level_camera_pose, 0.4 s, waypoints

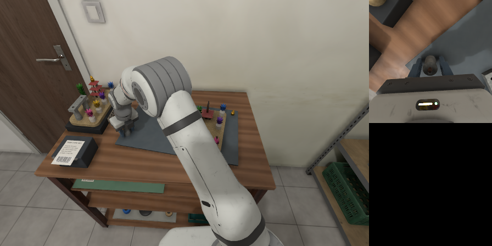R -272 624 566, -14 98 15, 71 0 70, 44. Camera 651, 0 71 71, 100 0 0
R432656392486598515571500570044

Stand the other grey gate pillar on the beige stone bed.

R432656392485598515571500570000
